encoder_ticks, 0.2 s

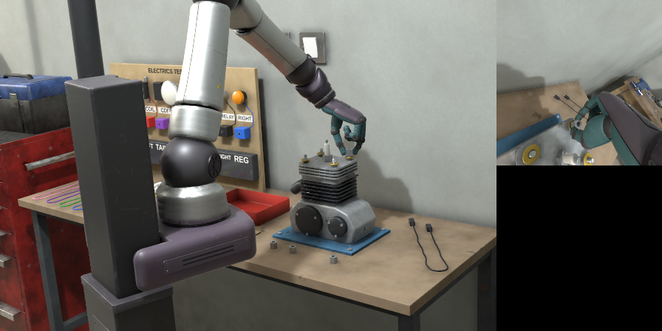R joints -30 26 -8 99 -42 45 88, 559 123 1019, -1 0 -100, 79 -61 -1, 4, tips 16 33 124, 16 59 124, 6 44 69, -10 40 61, -21 40 56. Torso joints 695. Base. Camera -523 -1169 1451, 50 82 -26, 84 -54 -7
1703,2339,1956,3175,1575,2557,3054,4,16,33,124,16,59,124,6,44,69,-10,40,61,-21,40,56,695,0,0,2048

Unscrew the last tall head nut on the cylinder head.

1861,2279,2061,3263,1603,2310,2681,0,17,51,117,19,44,118,6,44,66,-10,40,59,-21,40,54,695,0,0,2048
